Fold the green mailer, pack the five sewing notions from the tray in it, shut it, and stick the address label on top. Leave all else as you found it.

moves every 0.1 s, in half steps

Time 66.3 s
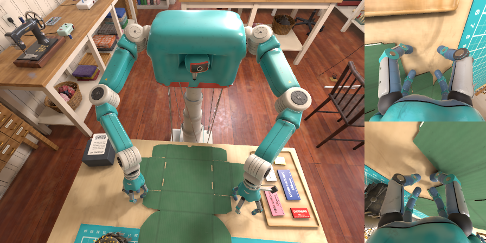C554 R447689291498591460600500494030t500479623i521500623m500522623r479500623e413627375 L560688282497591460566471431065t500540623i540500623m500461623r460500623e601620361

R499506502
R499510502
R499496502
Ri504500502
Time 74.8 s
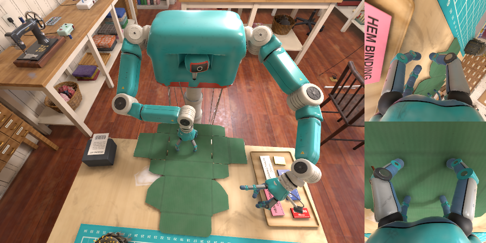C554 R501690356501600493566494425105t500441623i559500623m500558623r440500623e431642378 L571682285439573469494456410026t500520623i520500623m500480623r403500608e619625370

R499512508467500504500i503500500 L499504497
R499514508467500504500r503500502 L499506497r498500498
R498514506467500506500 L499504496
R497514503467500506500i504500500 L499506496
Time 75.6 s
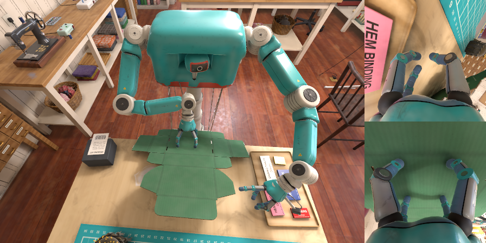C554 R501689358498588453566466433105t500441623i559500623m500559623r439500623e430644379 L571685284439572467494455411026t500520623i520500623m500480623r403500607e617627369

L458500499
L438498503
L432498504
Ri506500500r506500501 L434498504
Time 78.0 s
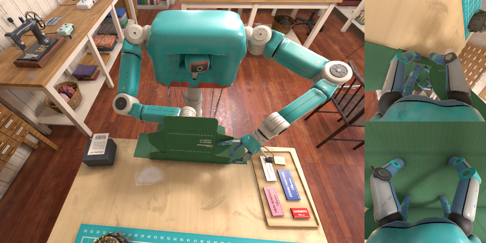C554 R501690356500600499566499425106t500440623i563500622m500560623r441500623e432642377 L552667326439573469494457410026t500520623i520500623m500480623r403500607e640608383

Ri494500501 L502500528502500501500r503500502
Ri493500502 Lr499500500
Rt500500501 Lr496500497
Ri492500502 L500500500r494500495
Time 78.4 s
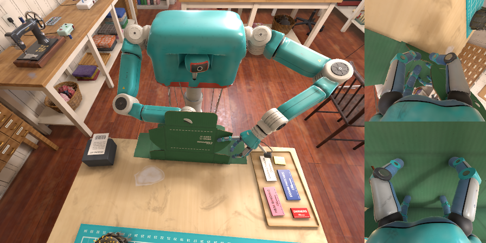C554 R501690356500600499566499425106t500440623i563500622m500560623r441500623e432642377 L552668330439573469495458409026t500520623i520500623m500480623r404500609e642608384

Ri491500502 L500498479r494500494e491496489
L500496439r495500495e476496471
Ri491500501 L502498408498502499500r500500499e465510464
Ri490500501r506500500 L506506401r504500503
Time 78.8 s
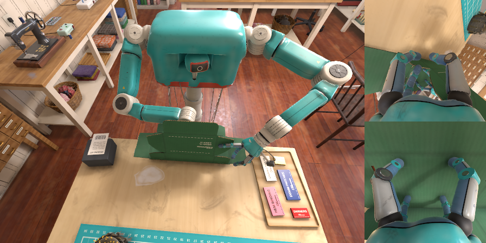C554 R501690356500600499566499425106t500440624i562500623m500560623r441500624e432641377 L552668319439573470494458409026t500520623i520500623m500480623r400500605e637608379

Ri490500502 L513514406r505500504
Ri490500502 L520520410498500499500
L534528419r499500499
Rr503500501 L555530431r496500497
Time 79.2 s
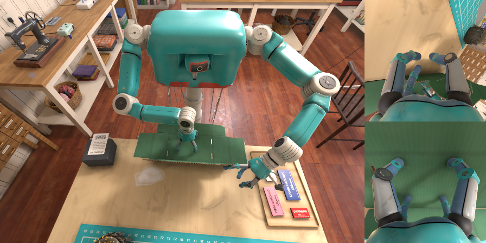C554 R501690356501600499566499425106t500440624i561500623m500559623r443500623e432641377 L557673299439573470494458409026t500520623i520500623m500480623r405500609e628616373

Rt500501499 L568530444499502496500r495500496
L571528453499506489500
Ri490500502r503500501 L556522469503514478500r499500499
Rr503500501 L531514489508524463500r501500501
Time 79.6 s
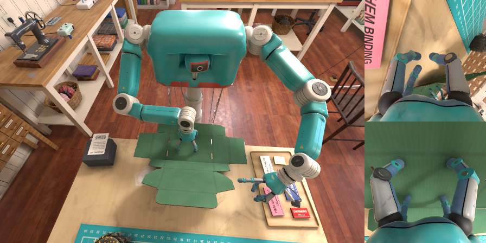C554 R501690356501600499566499425105t500441623i560500623m500560623r441500623e432642377 L571680290443578475486460409026t500520623i520500623m500480623r401500605e622620370

Rt500499501r503500501 L511508504509530452500
L504506508510530449500
Rr503500501 L504506508509530451500
L500508506509530452500
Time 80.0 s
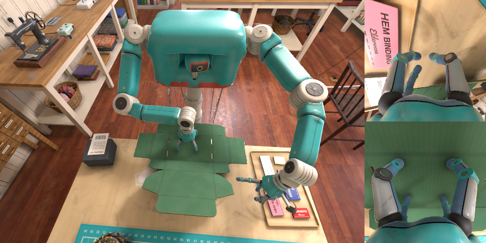C554 R501690356501600499566499425106t500441623i559500623m500560623r441500623e432642377 L573682292467594489458475413026t500520623i520500623m500480623r402500606e611613362

Rr502500501 L494512506506530456500
L482518503499532462500
Rt500500499 L475522500495530469500
L467526504494526473500
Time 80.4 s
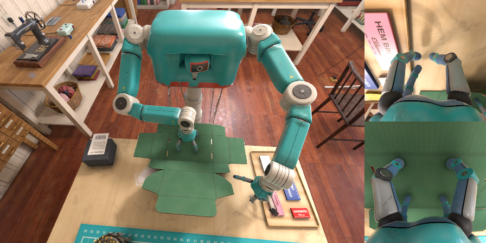C554 R501690356501600500566499425106t500441624i559500623m500560623r441500623e432642377 L571687293498600496432495427026t500520623i520500623m500480623r402500606e599612358

Rm500499499 L468518515495516482500
Ri492500501 L471506533500500494500
L483488547506486506500
Rm500501500 L493474556514480515500
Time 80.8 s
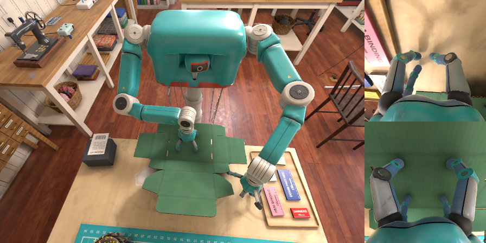C554 R502690356501600500566499425105t500441623i559500623m500559623r441500623e432642377 L565689299504600496430499429026t500520623i520500623m500480623r402500607e600611358

Rr502500501 L502468559514474515500
L507474565508468509500r501500500
L507482565503462503500r502500501
L503488562502458501500
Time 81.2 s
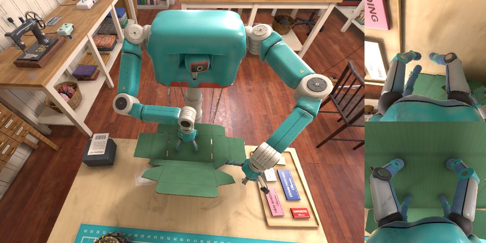C554 R502690356501600499566499425106t500441623i559500623m500560623r441500623e432642377 L566684312497600501448499414026t500520623i520500623m500480623r405500609e613606362

Ri493500502r502500501 L496490558502458501500r499500499
L489488555502458501500r495500496
L480486550502458501500
L467484544502458501500r495500496
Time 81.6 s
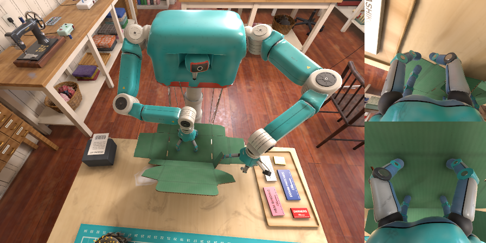C554 R502690356501600500566499425106t500441623i559500623m500560623r441500623e432642377 L564681324496600500478499403026t500520623i520500623m500480623r404500608e620604365

L454488527500468500500r495500495
Ri494500502r501500501 L442496505500482500500r495500495e460498479
L442506486r496500496
L446514472
